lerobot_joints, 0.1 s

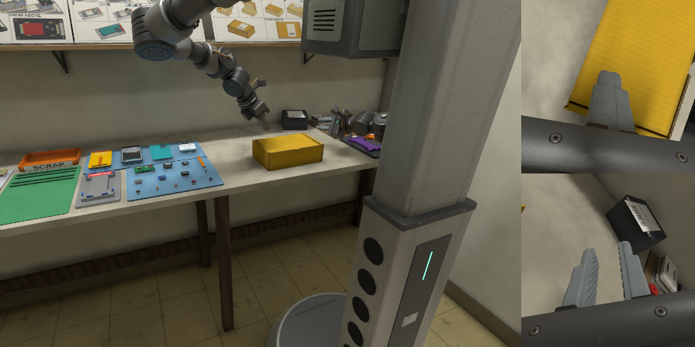R joints 6 28 -61 93 39 -15 -30, 519 -171 96, 94 23 -25, 33 -47 82, 22. L joints 62 36 -96 100 -37 -11 60, 476 97 127, 11 -57 -82, -98 -18 0, 0. Torso joints 886. Base. Camera -502 547 463, 82 -36 -44, -40 -92 1
{"right_j1.pos": 6.5, "right_j2.pos": 28.3, "right_j3.pos": -60.7, "right_j4.pos": 93.4, "right_j5.pos": 39.0, "right_j6.pos": -14.7, "right_j7.pos": -30.3, "right_grip.pos": 20, "left_j1.pos": 62.3, "left_j2.pos": 36.2, "left_j3.pos": -96.1, "left_j4.pos": 100.1, "left_j5.pos": -37.1, "left_j6.pos": -10.9, "left_j7.pos": 60.2, "left_grip.pos": 0, "t1.pos": 886.5, "forward.pos": 0.0, "left.pos": 0.0, "turn_left.pos": 0.0}

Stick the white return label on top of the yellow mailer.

{"right_j1.pos": 13.0, "right_j2.pos": 24.3, "right_j3.pos": -62.0, "right_j4.pos": 83.7, "right_j5.pos": 39.3, "right_j6.pos": -13.9, "right_j7.pos": -36.2, "right_grip.pos": 23, "left_j1.pos": 63.0, "left_j2.pos": 36.2, "left_j3.pos": -97.6, "left_j4.pos": 100.1, "left_j5.pos": -36.0, "left_j6.pos": -10.6, "left_j7.pos": 60.5, "left_grip.pos": 0, "t1.pos": 887.0, "forward.pos": 0.1, "left.pos": 0.0, "turn_left.pos": 0.0}
